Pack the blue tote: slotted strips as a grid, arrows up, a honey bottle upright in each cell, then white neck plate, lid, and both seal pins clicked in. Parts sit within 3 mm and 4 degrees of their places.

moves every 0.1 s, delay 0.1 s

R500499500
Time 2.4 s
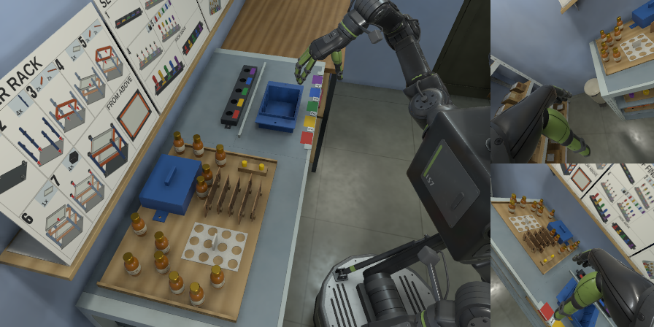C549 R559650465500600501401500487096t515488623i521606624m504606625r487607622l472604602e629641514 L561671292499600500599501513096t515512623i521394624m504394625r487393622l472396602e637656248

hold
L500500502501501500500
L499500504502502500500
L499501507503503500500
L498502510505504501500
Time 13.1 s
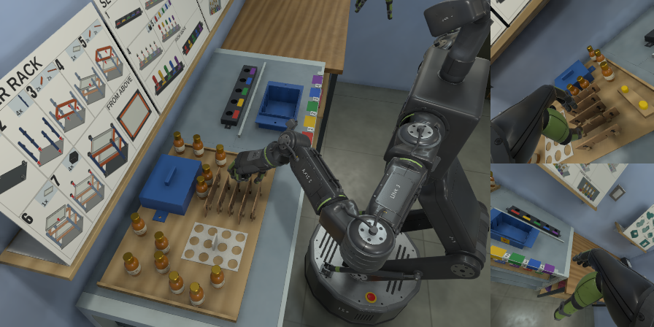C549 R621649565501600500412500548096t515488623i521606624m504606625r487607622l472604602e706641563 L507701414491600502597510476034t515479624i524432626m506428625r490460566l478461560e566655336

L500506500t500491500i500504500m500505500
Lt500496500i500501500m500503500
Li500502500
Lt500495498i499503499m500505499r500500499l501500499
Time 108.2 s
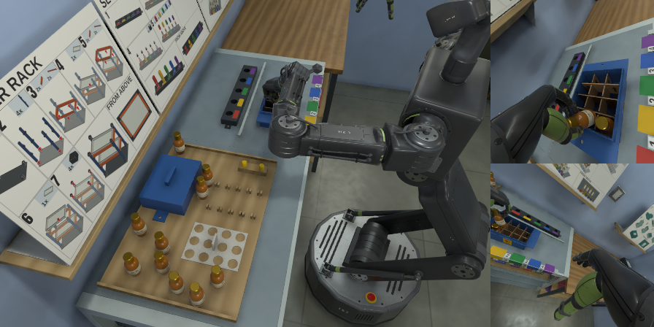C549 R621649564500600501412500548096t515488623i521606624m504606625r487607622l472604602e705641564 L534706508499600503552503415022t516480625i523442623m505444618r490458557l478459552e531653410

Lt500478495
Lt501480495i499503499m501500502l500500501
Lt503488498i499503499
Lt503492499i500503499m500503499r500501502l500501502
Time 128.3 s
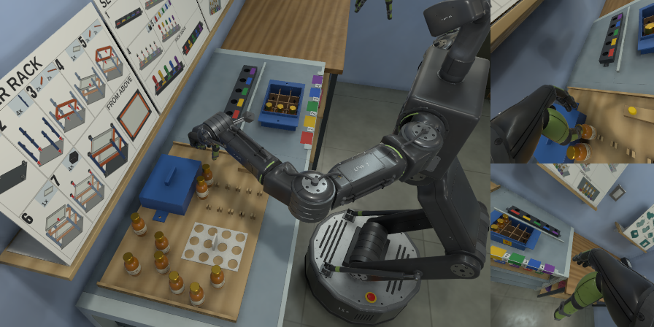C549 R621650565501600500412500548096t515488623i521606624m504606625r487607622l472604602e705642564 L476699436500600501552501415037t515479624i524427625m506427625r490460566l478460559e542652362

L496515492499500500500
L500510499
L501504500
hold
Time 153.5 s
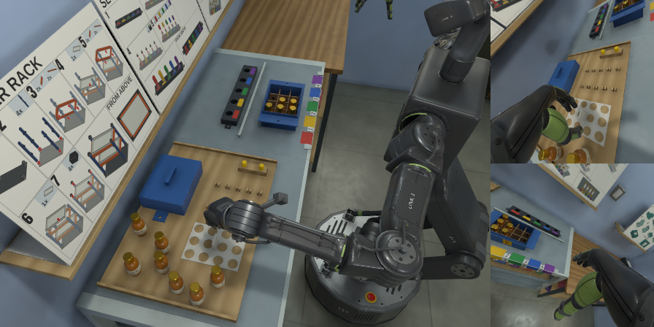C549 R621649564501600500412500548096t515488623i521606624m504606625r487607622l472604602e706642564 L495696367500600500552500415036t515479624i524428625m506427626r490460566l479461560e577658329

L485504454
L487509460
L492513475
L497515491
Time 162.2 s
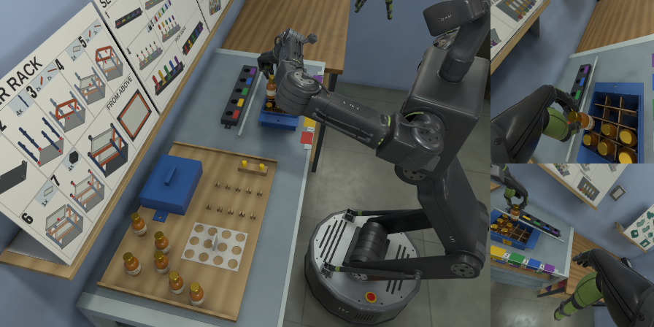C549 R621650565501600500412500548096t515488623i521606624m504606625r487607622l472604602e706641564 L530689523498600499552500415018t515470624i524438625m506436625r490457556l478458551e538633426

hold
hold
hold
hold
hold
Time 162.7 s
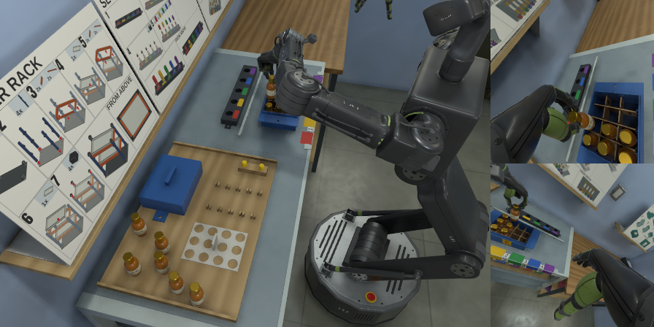C549 R621650565501600500412500548096t515488623i521606624m504606625r487607622l472604602e706641564 L530689523498600499552500415018t515470624i524438625m506436625r490457556l478458551e538633426

hold
L501503498
L502508498
L502512498
L502513498
L501514499
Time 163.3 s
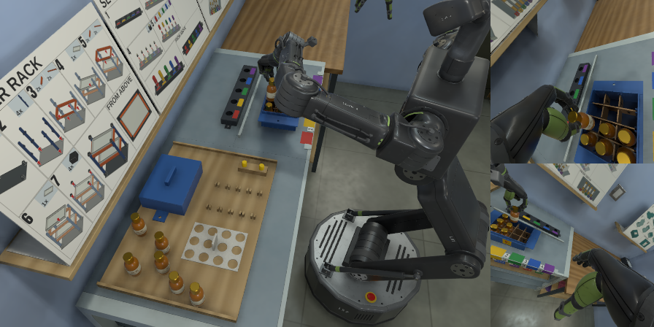C549 R621650565501600500412500548096t515488623i521606624m504606625r487607622l472604602e706641564 L530692523498600499552500415018t515470624i524438625m506436625r490457556l478458551e537634426

L501515499
L501518499
L501520498
L501524498e499511504
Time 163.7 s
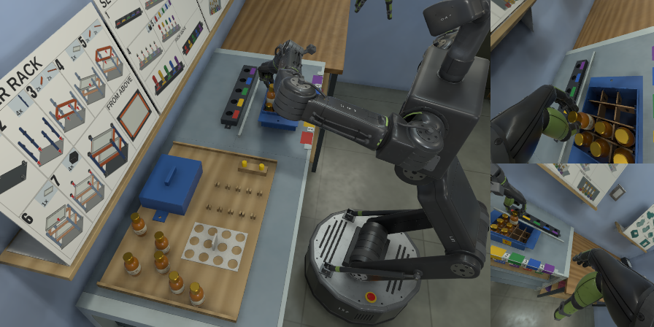C549 R621650565501600500412500548096t515488623i521606624m504606625r487607622l472604602e706641564 L530700523498600499552500415018t515470624i524438625m506436625r490457556l478458551e537638426

L500525499e500510506
L500521499
L501513499500500500500
L501506498
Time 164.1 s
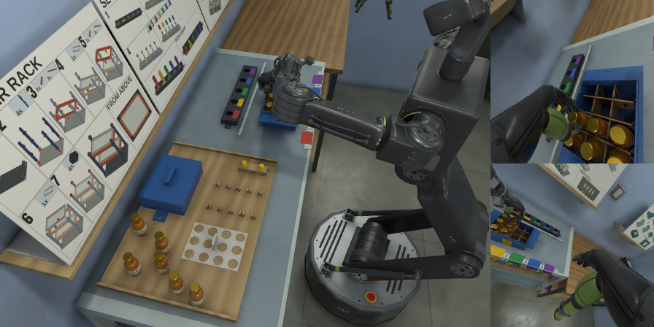C549 R621650565501600500412501548096t515488623i521606624m504606625r487607622l472604602e706641564 L530710523498600499552500415018t515470624i524438625m506436625r490457556l478458551e536643428

hold
hold
hold
Lt500495499i500502500m500503499
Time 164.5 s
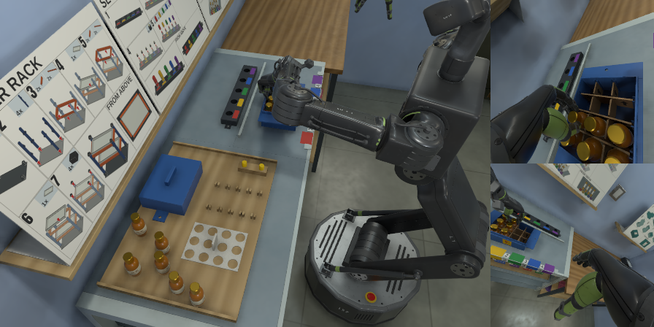C549 R621650565501600500412500548096t515488623i521606624m504606625r487607622l472604602e706642564 L530712523498600498552500415018t515470624i524438625m506436625r490457556l478458551e536644428

Lt499500500i500501500m500501500
Lt500502500i500498500m500498500
Lt500504500i500496500m500496500
Lt500504500i500495500m500495500
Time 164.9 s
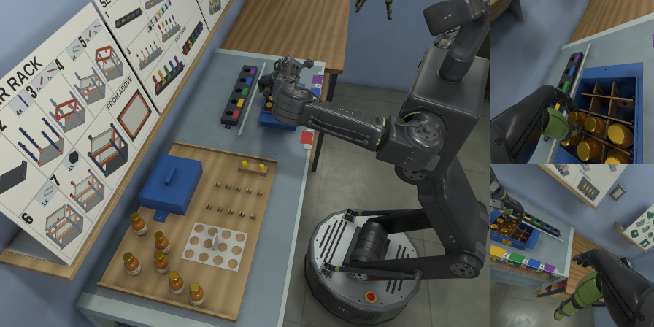C549 R621650565501600500412500548096t515488623i521606624m504606625r487607622l472604602e706641564 L530712523498600498552500415022t514472624i524436625m506434626r490457556l478458551e536644428

Li500496500
Li500497500r500501502l500501501
Lm500498500
hold
Lm500498500l501500501
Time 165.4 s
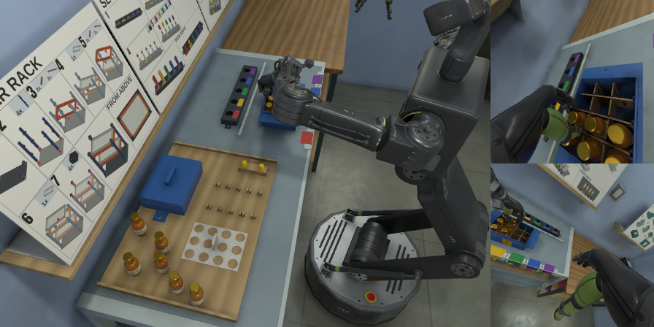C549 R621650565501600500412500548096t515488623i521606624m504606625r487607622l472604602e706641564 L530712523498600499552500415029t514475624i524432625m506431625r490458557l478459552e536644428

L500493499t501503500i500496500m500494500r500502503l501502502
L500481499r500502504l501501505
L498469491500498500500t501503500m500497500r500503504
L495463479500494500500m500501500r500501503l501500503
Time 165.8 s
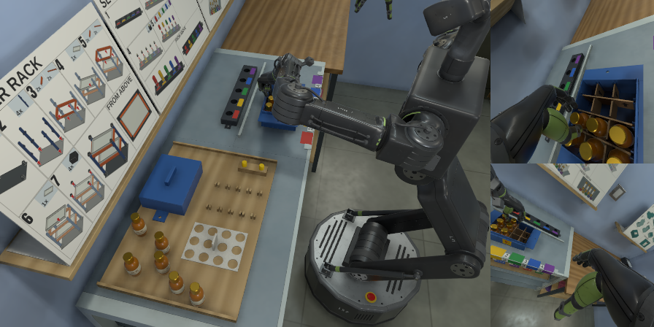C549 R621650565501600500412500548096t515488623i521606624m504606625r487607622l472604602e706642564 L530709523498600499552500415035t515478624i524429625m506426625r490460560l478461554e536642428

L490467466500493500500t500501500r500500502l500500502e496478469
L487479454500493499500r500500502l500500502e495483461
L485490448500494499500r500500502l500500502
L484497446500494500500
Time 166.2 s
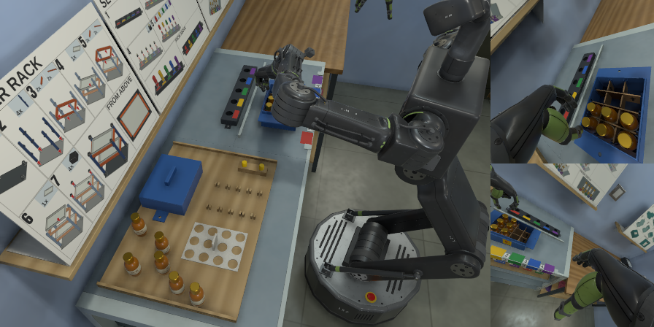C549 R621650565501600500412500548096t515488623i521606624m504606625r487607622l472604602e706641564 L526696510498600499560500420036t515479624i524428625m506427625r490461564l478461558e535634415

L484499446500494500500r500499501l501500501
L484500448500494500500r500499501e502500452
L484500448499494500500e505500453
L485499447499494500500e508503452
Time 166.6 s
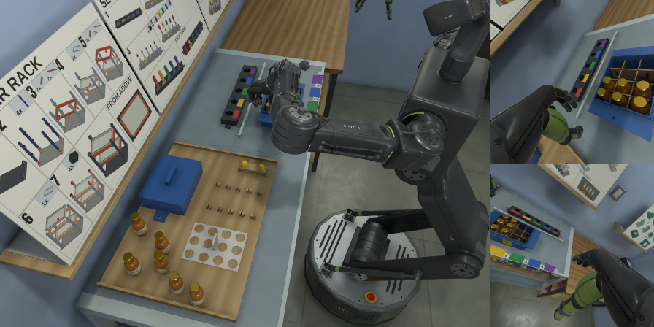C549 R621650565501600500412500548096t515488623i521606624m504606625r487607622l472604602e706642564 L520696487499600500567501426036t515479624i524428625m506427625r490460565l479461559e534634393

L485499446500494500500e511506452
L484500446500494500500e514508453
L483499446500495500500e517510455
L484500446499495500500e520510456
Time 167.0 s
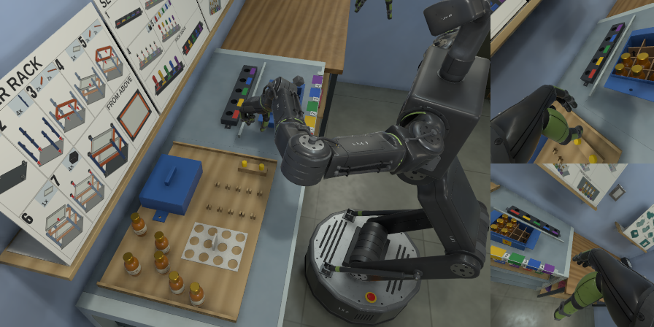C549 R621650565501600500412500548096t515488623i521606624m504606625r487607622l472604602e705642564 L512696461499600500574501433036t515479624i524428625m506427625r490460566l479461559e541638367

L485500447499494500500e522511458
L484499447500494500500e524513461
L484500447500494499500
L484499447500494500500
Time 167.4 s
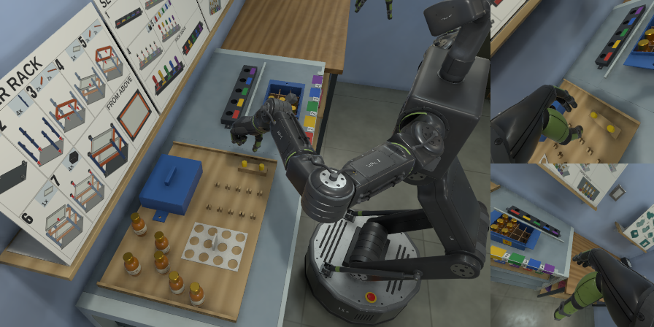C549 R621649565501600500412500548096t515488623i521606624m504606625r487607622l472604602e705642564 L507696441499600499579500438036t515479624i524428625m506427625r490460566l479461559e549642353

L484499447500494500500
L484499447499494500500
L484500447499494500500
L484499448500494500500
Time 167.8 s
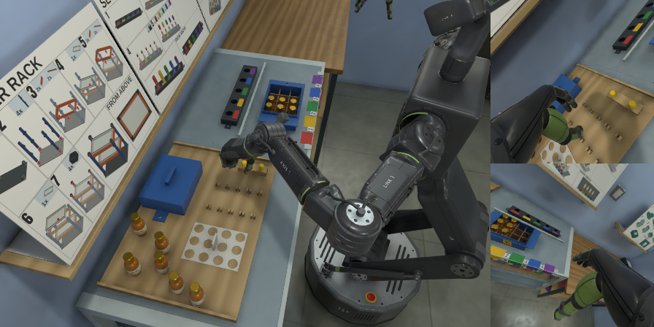C549 R621649565501600500412500548096t515488623i521606624m504606625r487607622l472604602e705642564 L499696416500600499584500446036t515479624i524428625m506427625r490460566l479461559e563651338

L484500448500494500500
L484499447500494500500
L484500447500494500500
L484500448500494500500e515510493
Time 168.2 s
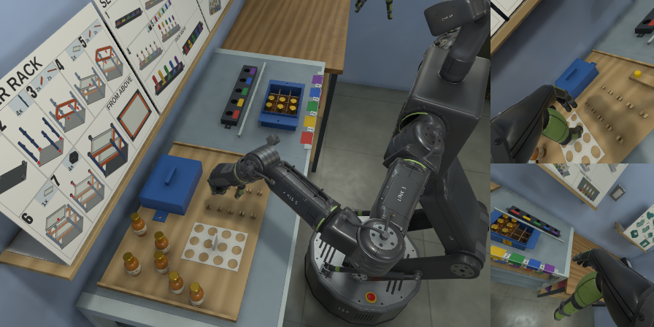C549 R621649565501600500412500548096t515488623i521606624m504606625r487607622l472604602e705642564 L493696393500600500589500454036t515479624i524428625m506427625r490460566l479461559e573656332

L484500448499494500500e511509495
L484499448499494500500e509508496
L484499448500494500500
L484500448500494500500
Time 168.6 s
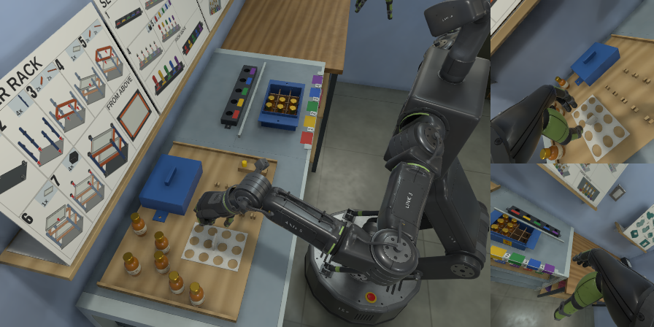C549 R621649564501600500412500548096t515488623i521606624m504606625r487607622l472604602e705642564 L486696370500600500593500462036t515479624i524428625m506427625r490460566l479461559e577659330

L484500448499494500500
L484500448499494501500
L485503451500494501500
L486507456500494500500
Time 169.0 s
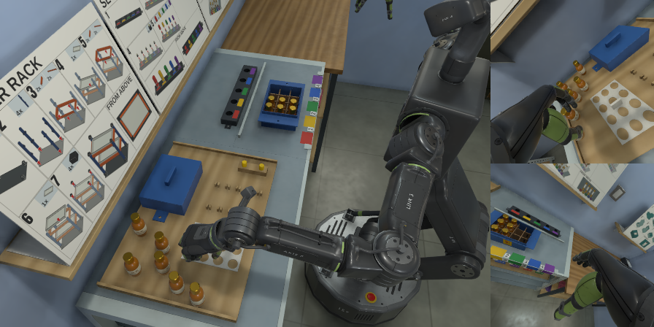C549 R621649564501600500412500548096t515488623i521606624m504606625r487607622l472604602e705642564 L480697350500600500595500469036t515479624i524428625m506427625r490460566l479461559e576658330

L489511469499495500500
L495515485499497500500
L499513498
L501506501
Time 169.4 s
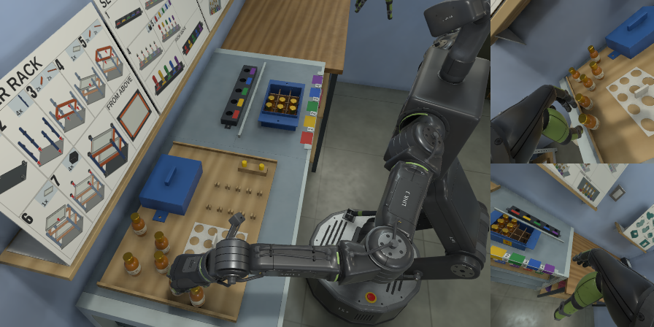C549 R621649564501600500412500548096t515488623i521606624m504606625r487607622l472604602e705642564 L476703336501600500597500476036t515479624i524428625m506427625r490460566l479461559e574657331

L501501501
hold
hold
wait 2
L500499503
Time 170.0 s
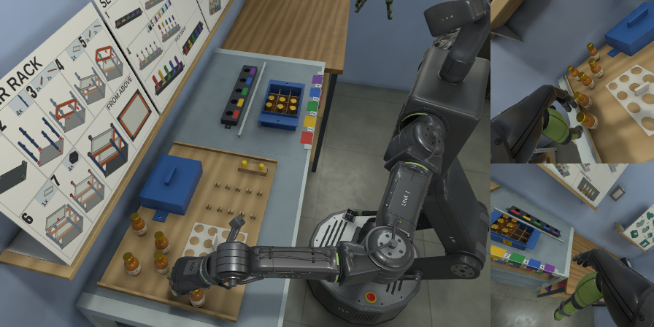C549 R621649564501600500412500548096t515488623i521606624m504606625r487607622l472604602e705642564 L476704336500600500597500476036t515479624i524428625m506427625r490460566l479461559e574657331

hold
L501499502
hold
L500499501
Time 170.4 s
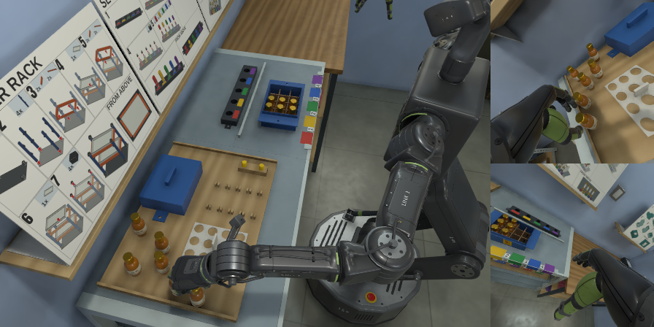C549 R621649564501600500412500548096t515488623i521606624m504606625r487607622l472604602e705642564 L476704337500600500597500476036t515479624i524428625m506427625r490460566l479461559e574657331

hold
L500505501500499500500
L500513502
L500517502
L500517501
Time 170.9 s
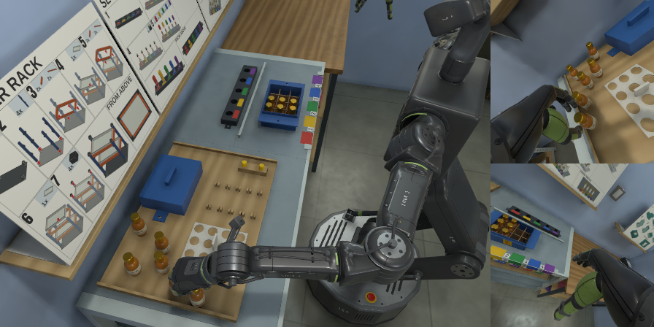C549 R621649564501600500412500548096t515488623i521606624m504606625r487607622l472604602e705642564 L476707337500600500597500477036t515479624i524428625m506427625r490460566l479461559e574657331

L501512500
hold
hold
L500499501t500498500i499502500m500502500
